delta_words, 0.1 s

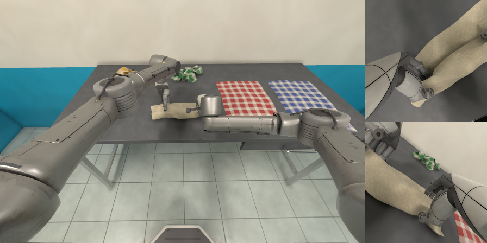R 91 556 572, -1 98 21, 0 -21 98, 41, tips 15 26 133, 24 82 135, 6 84 135, -11 82 131. L -93 550 584, 1 67 -74, 1 -74 -67, 25, tips 15 -30 134, 25 -71 135, 7 -72 135, -11 -72 131. Base. Head 0 48. Camera 1386, 0 75 67, 100 0 0

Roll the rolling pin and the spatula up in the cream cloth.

R away 1 close 5t499501500i500498501m500497501r500496500 L right 0 close 2t500499500i500500500m500500500r500500500 B500500500 E499500
